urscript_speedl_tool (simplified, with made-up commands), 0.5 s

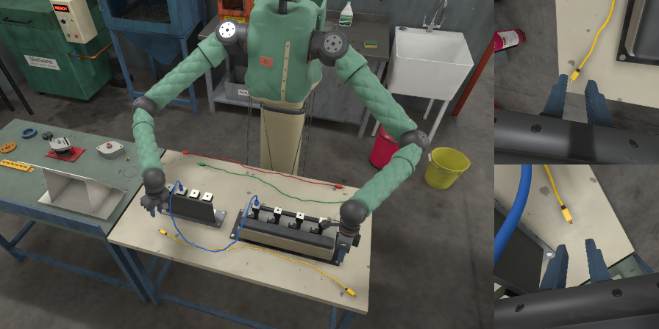R -411 1127 811, -18 98 -3, -63 -14 -76, 25. L 330 1114 593, -5 97 -25, 46 25 85, 25. Base. Camera 2147, -2 72 69, 100 2 0

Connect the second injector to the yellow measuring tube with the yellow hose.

right: speedl(in_tool([0.042, 0.000, 0.113, 0.10, -0.45, -0.30]), a=5)
right: rq_move(198)
left: speedl(in_tool([-0.094, -0.015, 0.138, -0.21, -0.48, 0.45]), a=5)
left: rq_move(198)
set_base([0.000, 0.000, 0.000])
